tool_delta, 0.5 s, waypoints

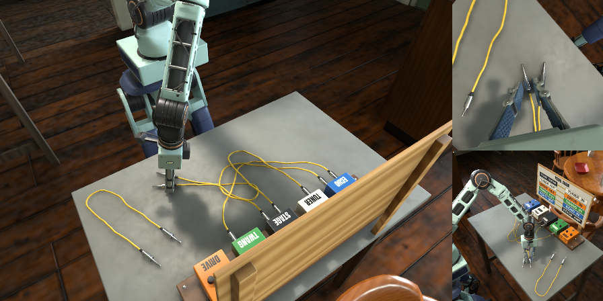R -187 745 537, -18 98 -1, -8 -1 100, 26. Base. Camera 769, -2 75 66, 100 2 0

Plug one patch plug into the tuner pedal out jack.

R500500500500500500474 B500500500
